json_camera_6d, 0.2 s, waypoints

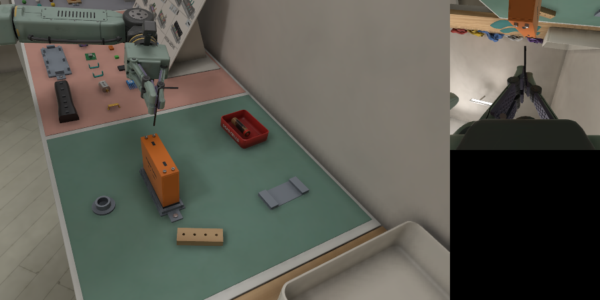R -128 -93 636, 28 75 -60, 93 -5 37, 2. Base. Camera 551, 9 -74 -66
{"arm": {"position": [-0.128, -0.093, 0.636], "rotation": [-0.242, 0.661, 0.710, 0.928, -0.055, 0.368], "gripper": 0.002}, "base": [0.000, 0.000, 0.000]}

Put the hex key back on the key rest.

{"arm": {"position": [-0.083, -0.079, 0.637], "rotation": [-0.212, 0.417, 0.884, 0.977, 0.090, 0.192], "gripper": 0.000}, "base": [0.000, 0.000, 0.000]}
